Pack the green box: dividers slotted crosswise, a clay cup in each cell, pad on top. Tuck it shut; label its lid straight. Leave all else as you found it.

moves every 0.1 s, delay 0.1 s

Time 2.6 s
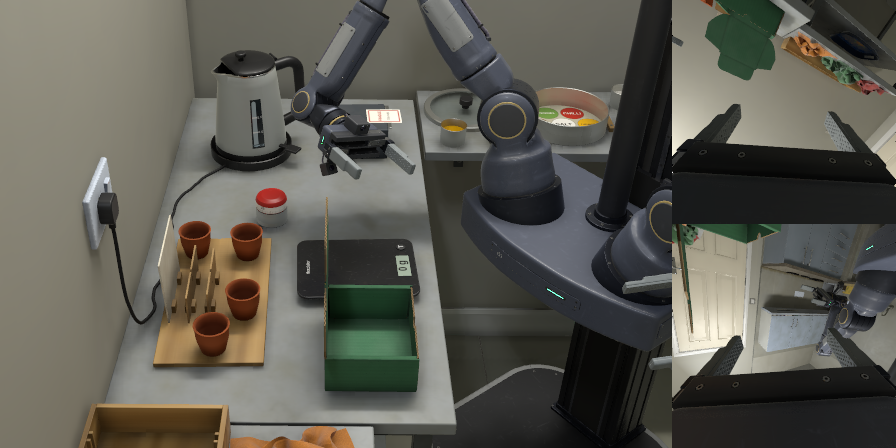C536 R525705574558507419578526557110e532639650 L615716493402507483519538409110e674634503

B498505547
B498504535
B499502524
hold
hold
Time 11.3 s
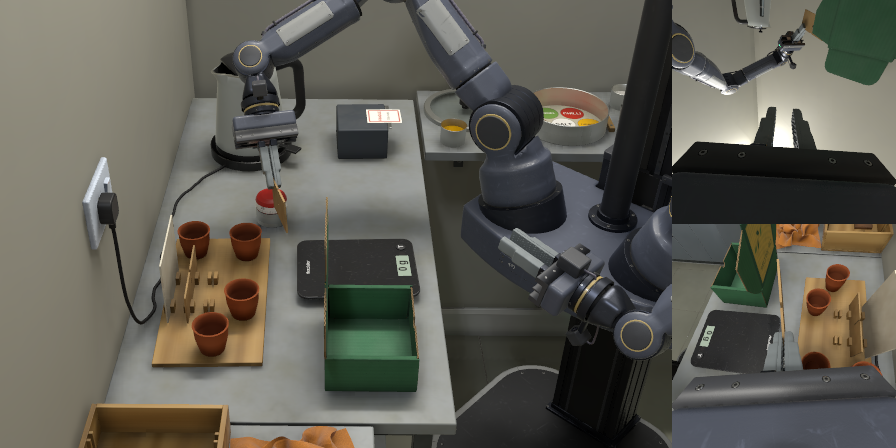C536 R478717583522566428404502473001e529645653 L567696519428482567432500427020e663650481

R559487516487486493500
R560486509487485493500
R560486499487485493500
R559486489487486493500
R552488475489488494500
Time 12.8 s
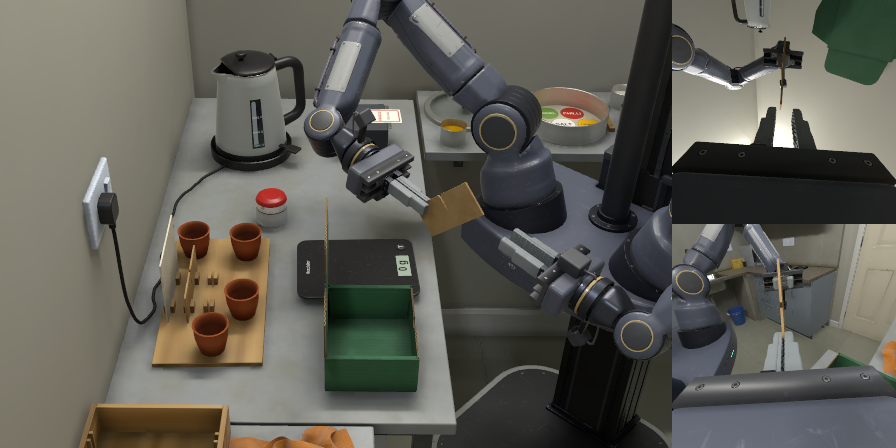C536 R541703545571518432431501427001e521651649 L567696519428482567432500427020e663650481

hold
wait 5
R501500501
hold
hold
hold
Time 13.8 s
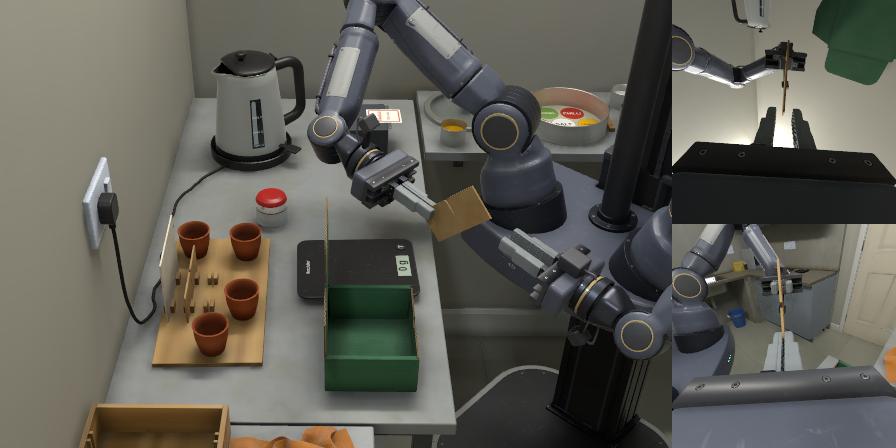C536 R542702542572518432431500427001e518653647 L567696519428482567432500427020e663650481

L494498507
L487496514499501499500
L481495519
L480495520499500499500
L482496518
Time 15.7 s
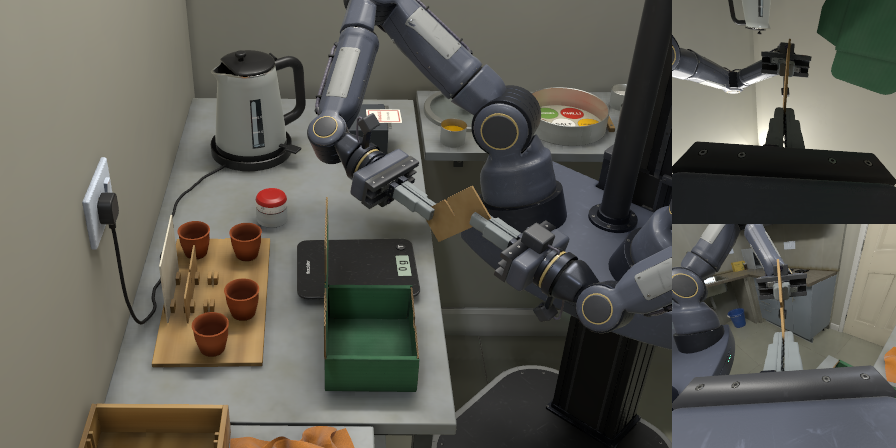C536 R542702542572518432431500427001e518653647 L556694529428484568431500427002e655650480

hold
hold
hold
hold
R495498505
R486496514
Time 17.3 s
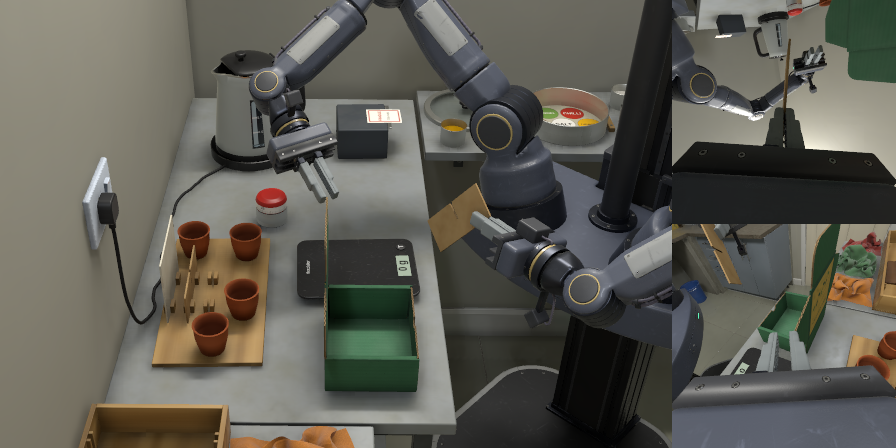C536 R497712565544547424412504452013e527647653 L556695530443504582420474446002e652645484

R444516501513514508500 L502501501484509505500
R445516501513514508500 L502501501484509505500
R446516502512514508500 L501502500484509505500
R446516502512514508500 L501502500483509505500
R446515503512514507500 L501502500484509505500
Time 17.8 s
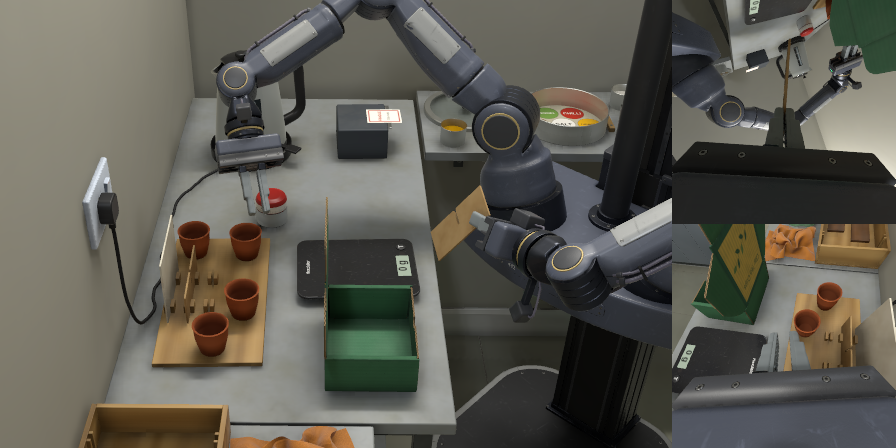C536 R467721565518568429403500475013e520650645 L556696530456525586416455470002e649641488

R445515503513514508500 L500501500484509506500
R450520503512513507500 L499502499483509506500
R459526501509510506500 L499502499483509506500
R472531501505506504500 L499502499483509505500
R484529501502503502500 L499503498484509506500
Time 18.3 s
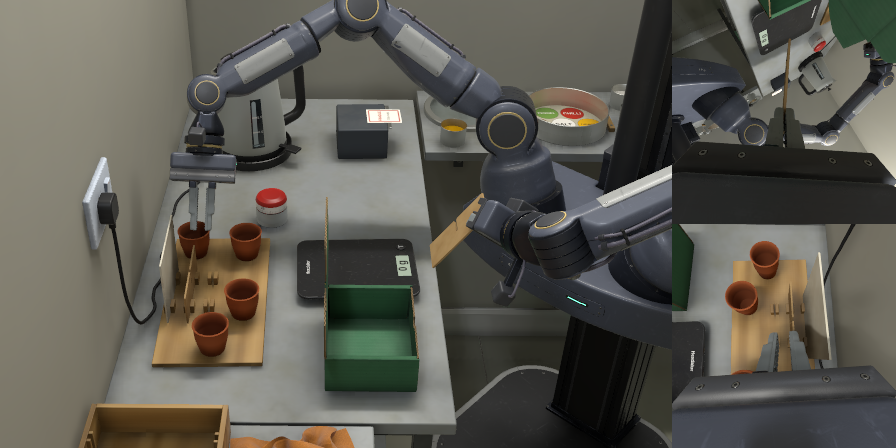C536 R442732566496581441401491494013e511656635 L555697530467546582419442500002e646638492

R494521500 L499503498484509506500
R499510500 L498503498484509506500
L497502498484509506500
L496502498483509506500
L496503498483509507500
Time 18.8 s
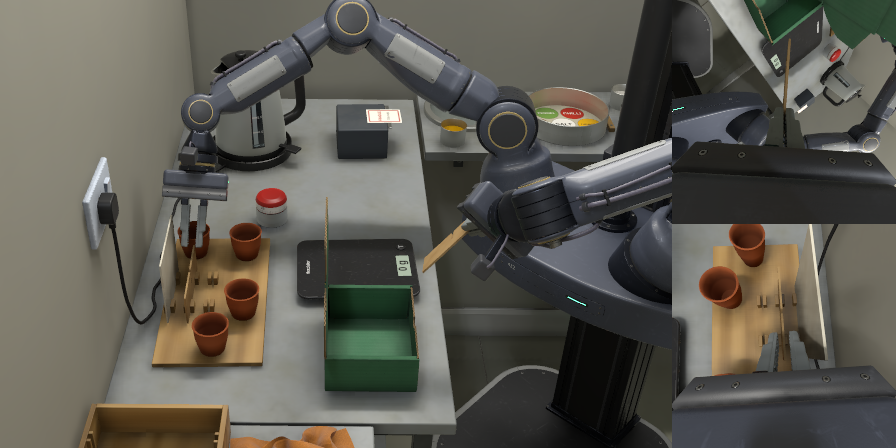C536 R439739566495581442401491496013e508662633 L554699528473566571427439530002e643635496

L495503498484509507500
L495503497484508507500
L495502497484508506500
L496502498488506505500
hold
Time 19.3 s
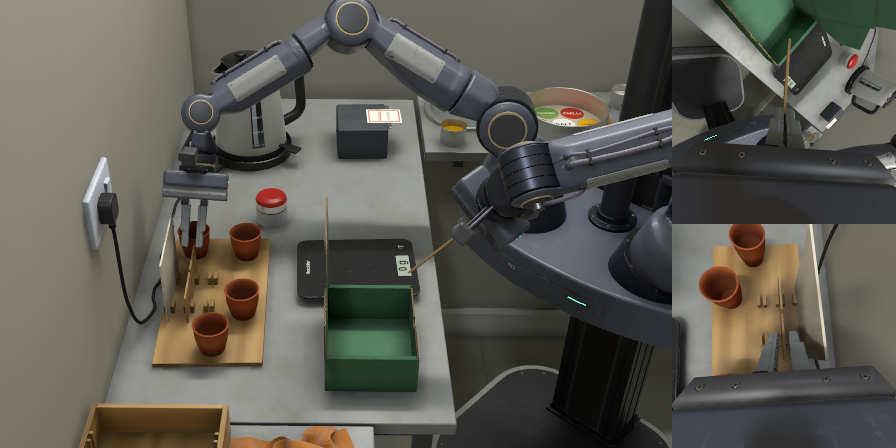C536 R439739566495581442401491496013e508662633 L550700527475581553440444557002e641632501

hold
L502499500500500500500
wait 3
R502498500
hold
hold
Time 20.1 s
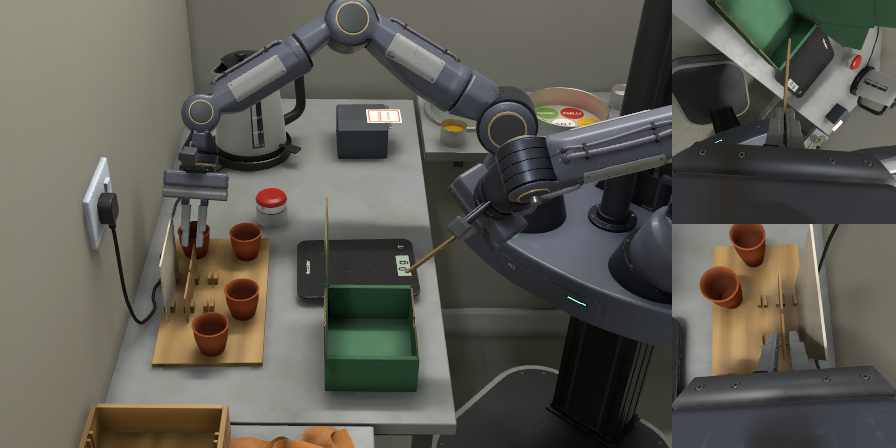C536 R439739566495581442401491496013e508662633 L550701527475582551441445559002e641631501

hold
R502506499
R502514499
R502518500
R502515500501500500500
R502508500
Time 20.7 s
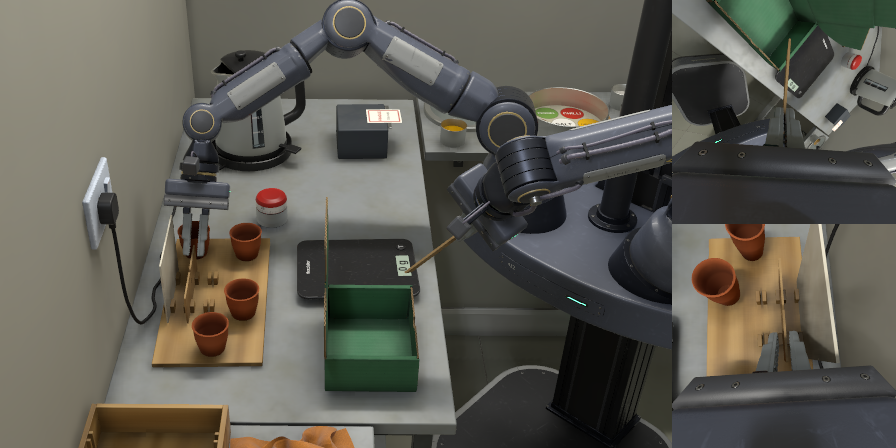C536 R439745566495581442401491496013e506664633 L550701527475582551441445559002e641632501

hold
hold
R502498500500500500486
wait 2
R501499500
hold
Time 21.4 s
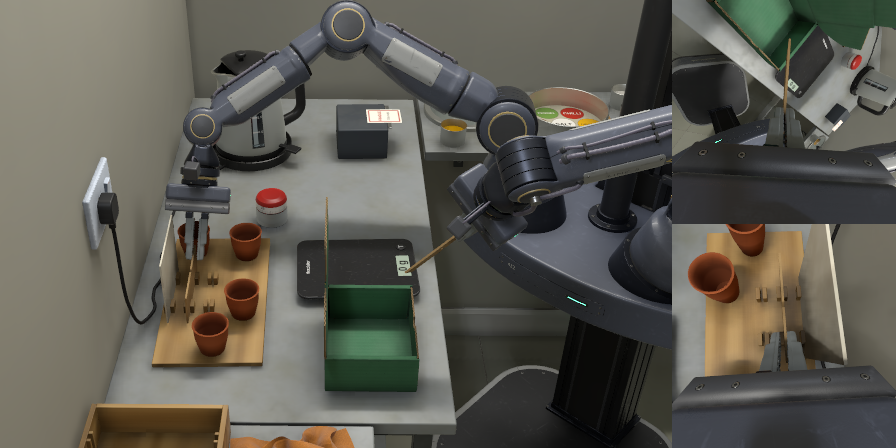C536 R440746566495582443401491496003e506665633 L550701527475582551441445559002e641631501

hold
hold
hold
R501487500 L498501499494504503500
R502473500 L494503498488507506500
R503457501499499501500 L492504498485508507500
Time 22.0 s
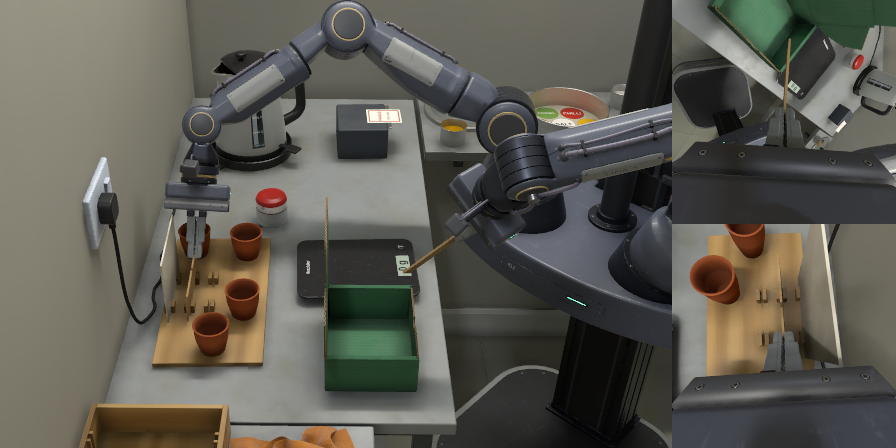C536 R440743566496582443400492496001e506665633 L549701527475584548445447564002e640631502

R506451505499499501500 L492504497485508507500
R516457516498497500500 L490504497485509508500
R528470526498495500500 L490503498485509508500
R538483534497493499500 L489504498485509509500
R542491535496491498500 L489504498485509509500
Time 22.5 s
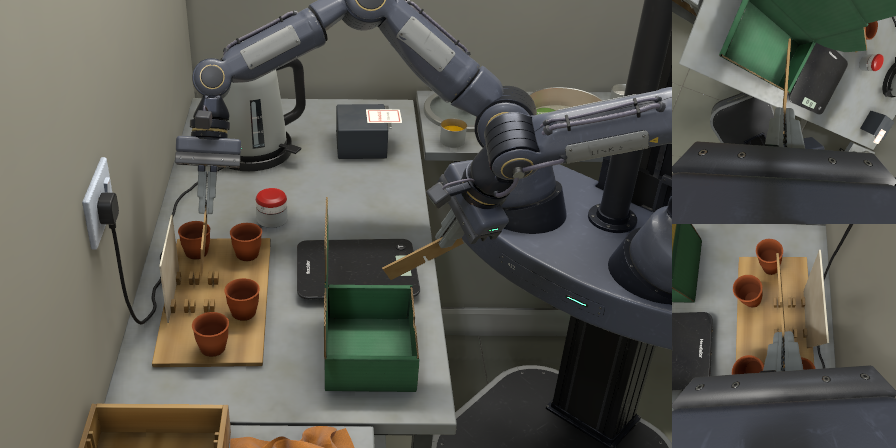C536 R447724574497580441401490491001e515652638 L543703526469591529462461584002e638630505

R546495534497490496500 L488504498485509509500
R549495532497489494500 L487504499486509509500
R553495526498488491500e520489515 L487504498486509510500
R555496520500487489500 L487505498487508510500
R558497511501488488500 L486505498487508511500
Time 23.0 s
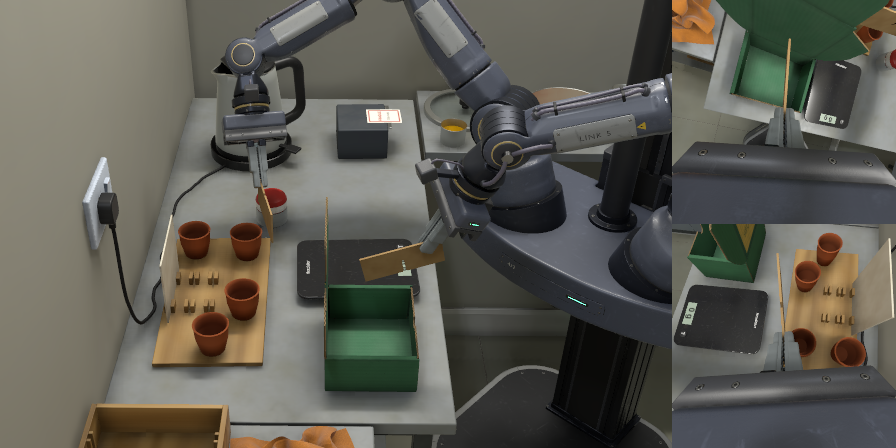C536 R471722590517577438404499474001e528644649 L536706524458590511482480596002e635628509

R559497502502489488500 L485504499487509511500
R557498490503492489500 L486504499487509511500
R552500480503496491500 L488503500489508510500
R547502470503501495500 L493502500493505506500
R541503463503505499500
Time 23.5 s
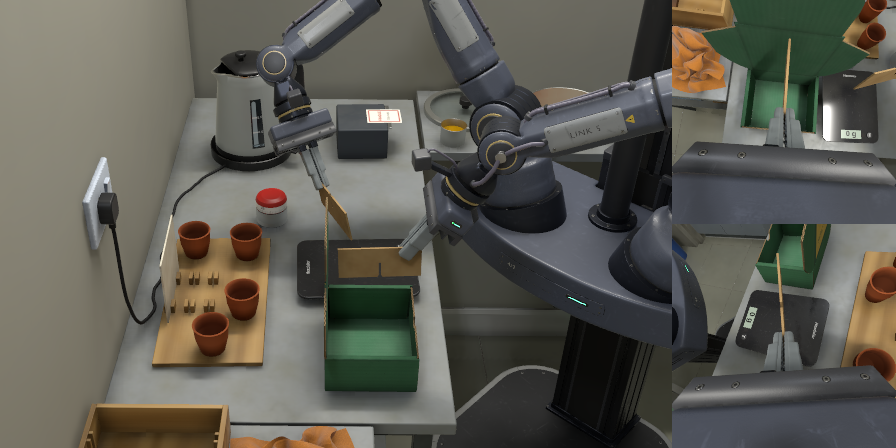C536 R499722587538574445409518462001e536636647 L529709524443582500499499600002e633627512

R534504458503509503500 L501499500500500501500
R528505456503512505500
R523506456503515508500
R518505457502516510500
R513505456502515510500
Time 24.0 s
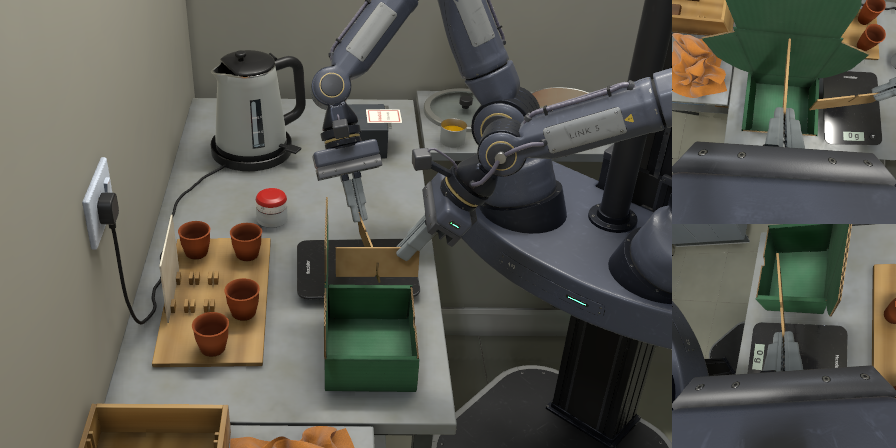C536 R514725565521580444402512481001e545628641 L528709524442582499499500600002e632627512

R510506454502513509500
R505505450500509507500
R501503449499505505500
R498502457
R498502469500501501500
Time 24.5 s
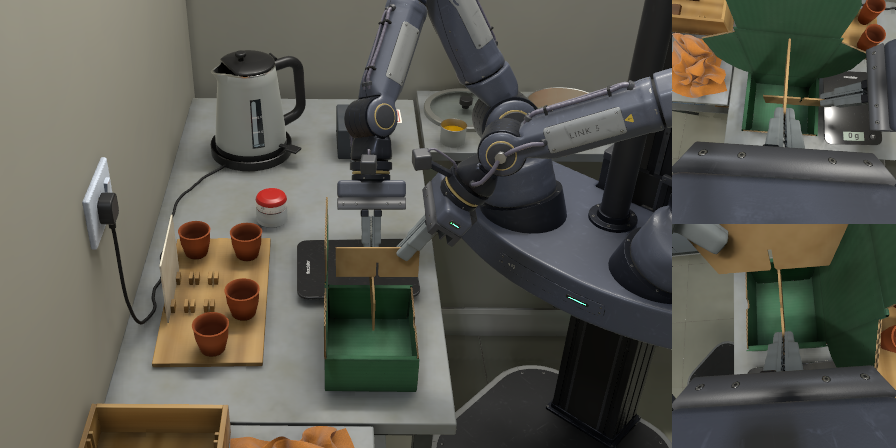C536 R518727541501582443400500498001e539629632 L528709524442582499499500600002e632627513

R499501484
hold
hold
hold
hold
R501511500 L500512500
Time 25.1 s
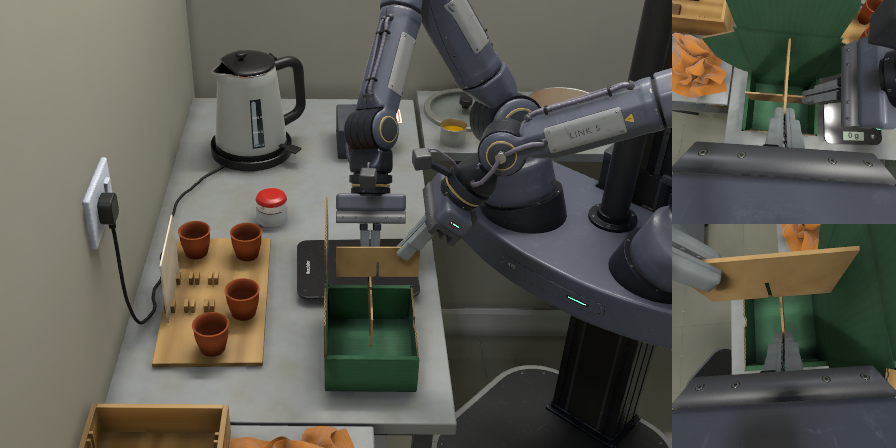C536 R517728535501582443400500498001e535631626 L528709524442582499499500600002e632627513

R501525500 L498525500
R500537500 L496536500
R500540500 L496539500e476509501
R501535500 L498540500e475509504
R501522500 L499535500e477507508
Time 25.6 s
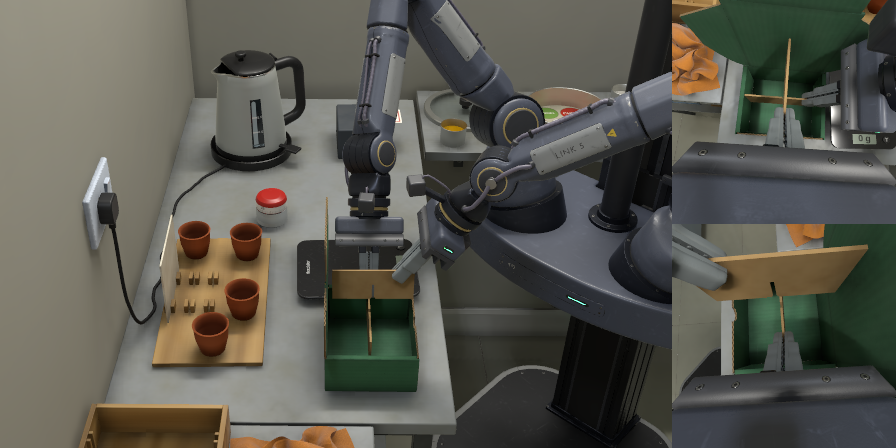C536 R517742534501582443400500498001e526636621 L527722524443582499499500600002e624630513

R501510501 L500532501e477506511
L501529501e478506512
L501524500e481505512
L501521500e483505513
L501517500e485505513
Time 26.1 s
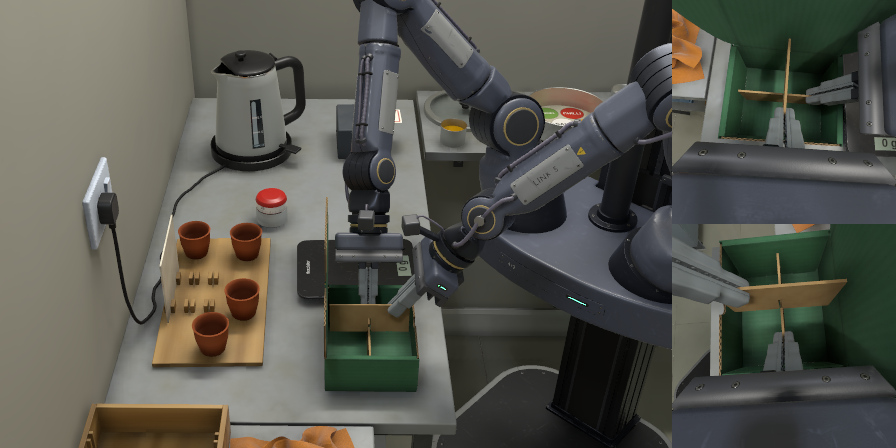C536 R517748534501582443400500498001e523639618 L526738524443582500499500600002e613633518

L502517500e485505514
L501517500e484506515
R501500500500501500514 L501517500500499500514e484507515
L501510500e490505510
L502504500500500500500e496502504
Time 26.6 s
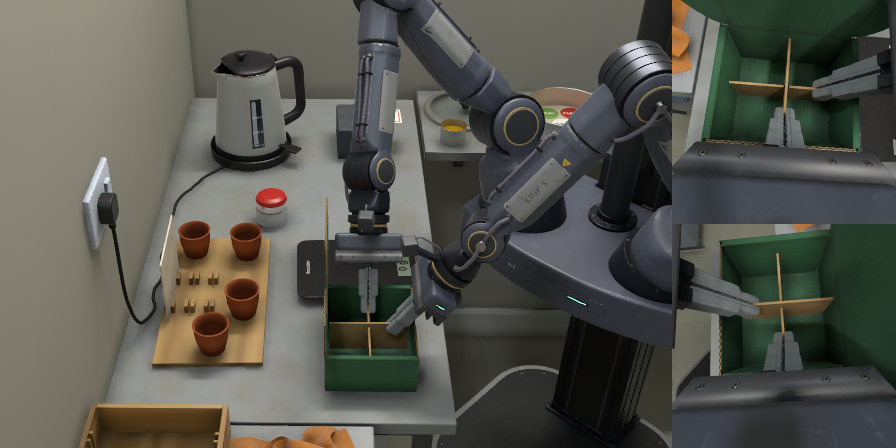C536 R517748534501582443400500498001e523639618 L526748524442582499499500600002e605636525

R501499500500500500500
hold
hold
hold
hold
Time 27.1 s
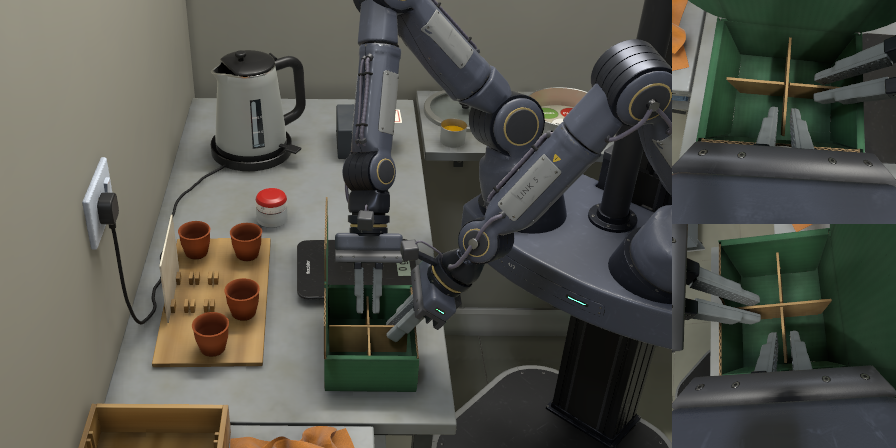C536 R517748534501582443400500499015e523639618 L526749524442582499499500600016e604636527

hold
hold
R501487503 L505486500
R501474507500500500492 L510473500
R501463515501501500500 L515461499500502501500
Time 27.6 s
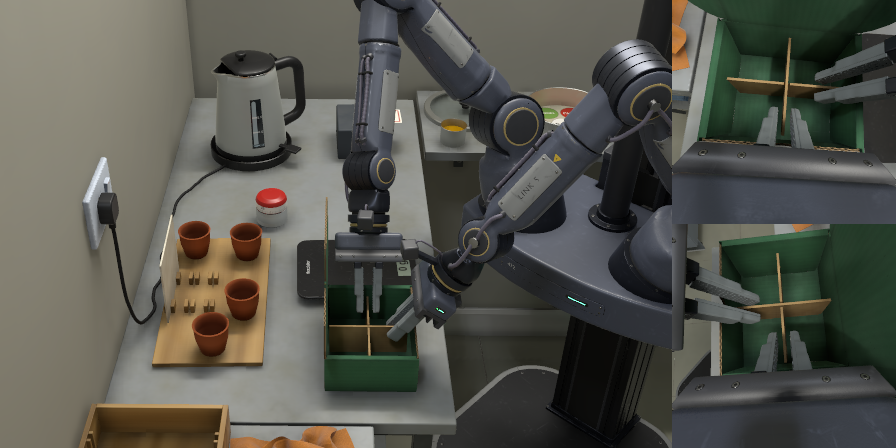C536 R517746535501582443400500499015e524638619 L526747524442582499499500600016e606635525

R499462524501503498500 L519460498501506502500
R496473537502506497500 L519467495502511505500
R493488548503509495500 L519480492502515507500
R487495552505512494500 L520486490501517507500
R479495550507514493500 L523486488500518507500e547527445
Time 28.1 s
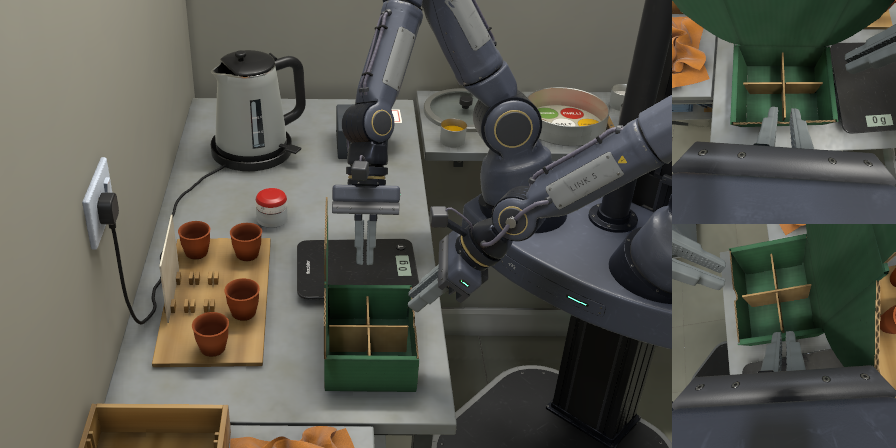C536 R515732550499584445400504507005e539630634 L535731522438578508512499599016e628633504

R470494538508514494500 L528484485497519506500e552530452
R462493524509515495500 L532483482495519504500
R454494506508516497500 L539481477492517501500
R449496491507516500500 L544480473490515498500
R449498479504516503500 L547481471488512494500
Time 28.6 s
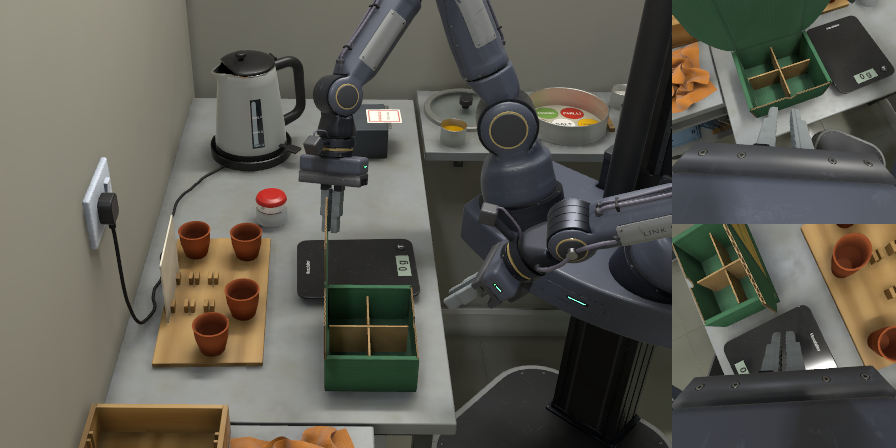C536 R498729565495590458406510533005e543628636 L550722513438575523542507590016e656646483

R452500472501516505500 L548483469488510490500
R457501470498516508500 L548484466489508487500
R462503470496516509500 L547485464491507485500
R467504473494516510500 L546486463495507483500e516498508
R471506476493515510500 L543488463498507483500
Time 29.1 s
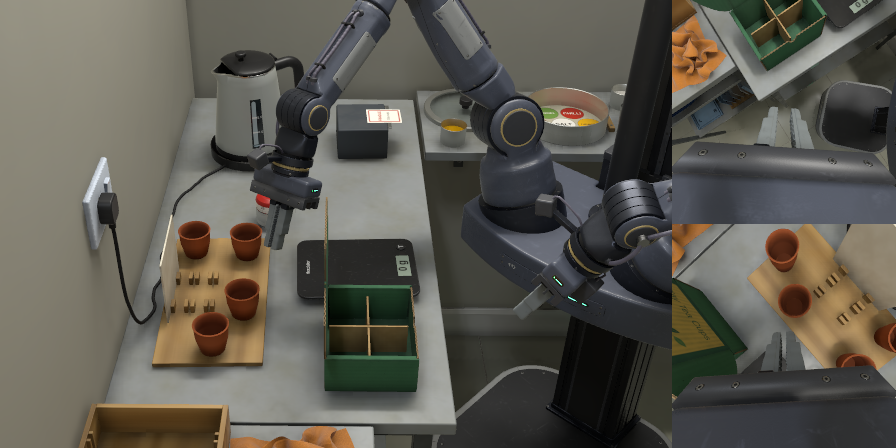C536 R474729552476590463419503558005e530634624 L574714497456588517559514579016e676643490

R476511479493513509500 L534491468501506486500
R481517482493511508500 L525494476502505490500
R489522489495507506500 L514496486501503494500
R497521496
R501513501 L501499501500500499500
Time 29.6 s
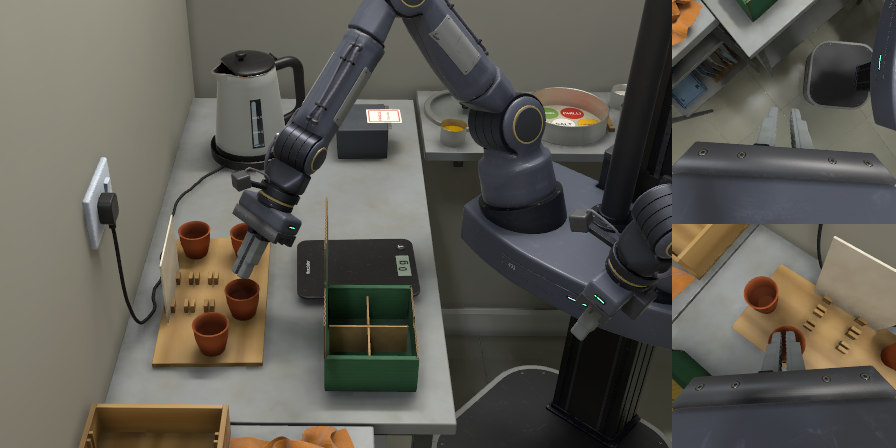C536 R463737542456581460433500574005e527636608 L590709483477595521569500573016e679645490

hold
hold
hold
R500507501
R500514502
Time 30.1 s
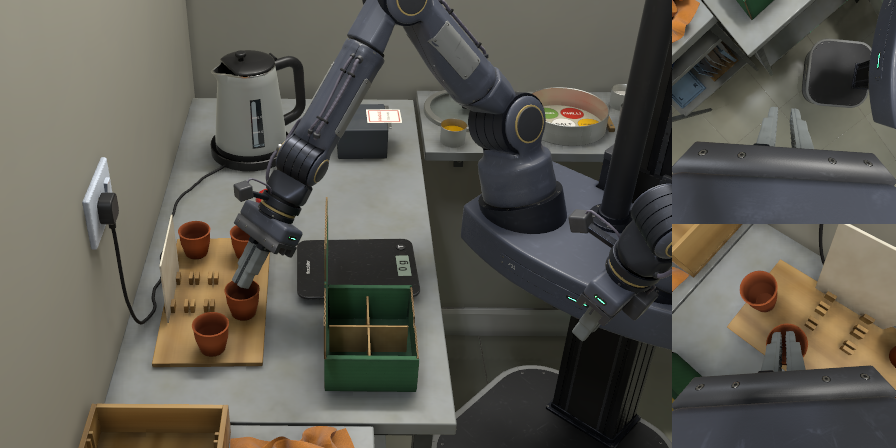C536 R463740542456580460433500574005e527637605 L590709483478595522569500573016e679645490

R500517502
R501514502500500500520
R501509502
hold
hold
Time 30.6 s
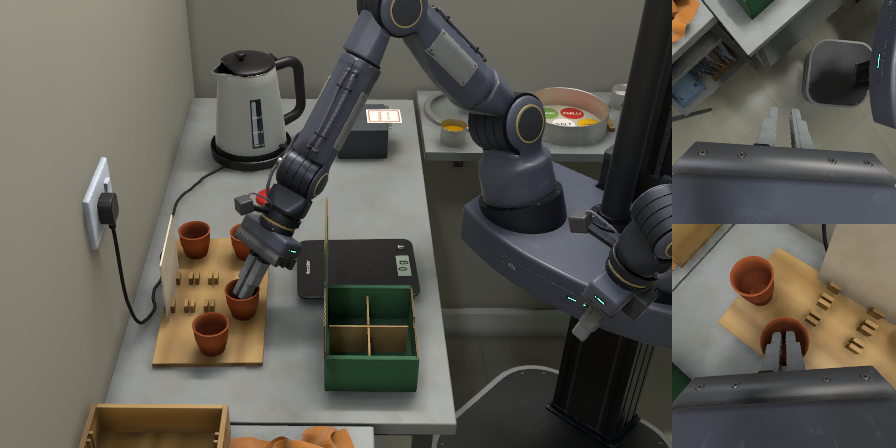C536 R463747543456580460433500574005e525640601 L590709483478595521569500573016e679645490

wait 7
R500500501
hold
hold
R500487501
R501473501
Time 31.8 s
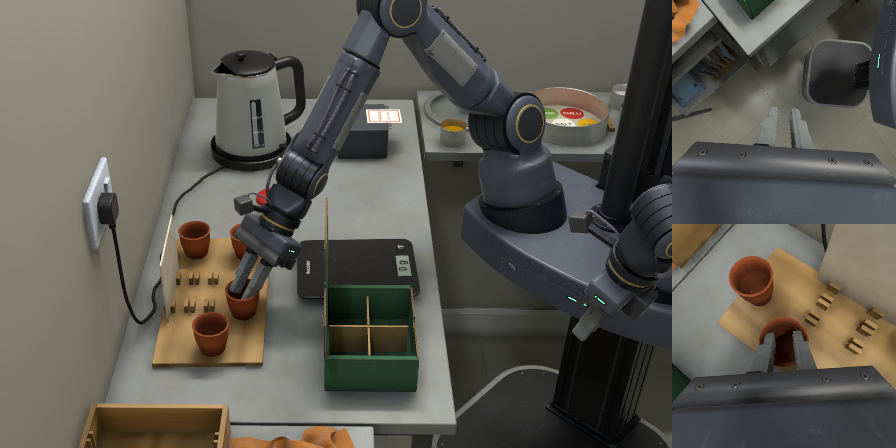C536 R462747543456580460433500574023e525640601 L590709483478595521569500573016e679645490

R502458503
R506453507
R514456519500501500500e524480535
R524465530500502500500e531479535
R531474538500503501500e536479533
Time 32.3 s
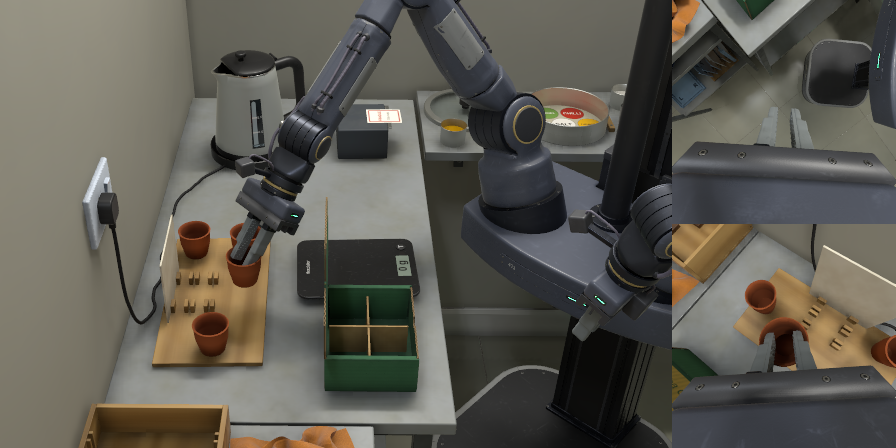C536 R465729546455580461433500575023e532632614 L590709483478595522569500573016e679645490

R533480539500503501500
R536481539500503501500
R538482534
R542480529500501500500
R544479523499501500500
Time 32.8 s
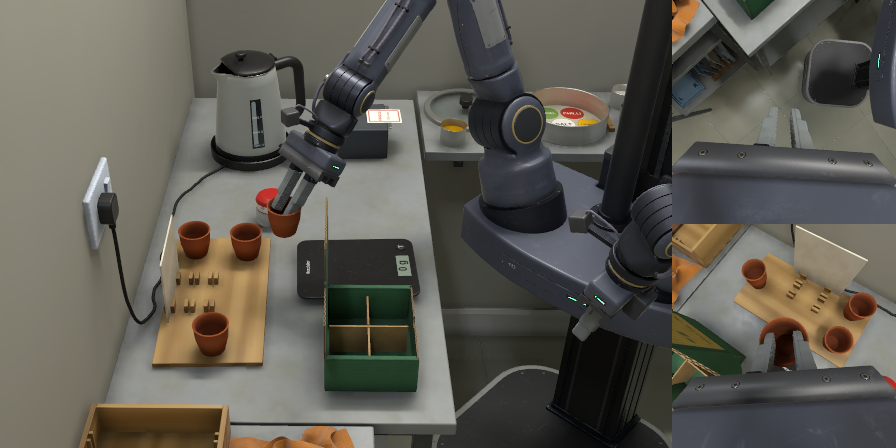C536 R482717565452580463437499578023e553623632 L590709483478595522569500573016e679644490

R547478512
R548480499499500500500
R546484482499499500500
R539491468498499500500
R529499457 L500500500
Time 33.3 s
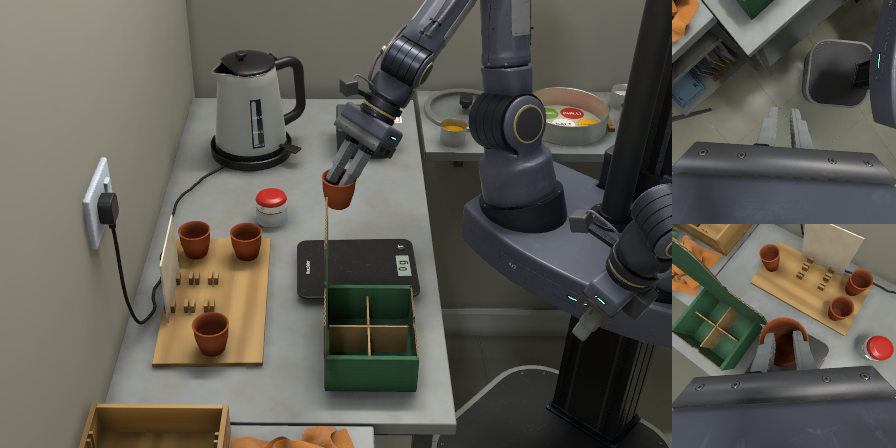C536 R505707569451579462437499578023e574622646 L590709483478595522569500573016e678645489

R521506451499499499500
R513512447
R507516447500499499500
R502519449
R499521451500500499500
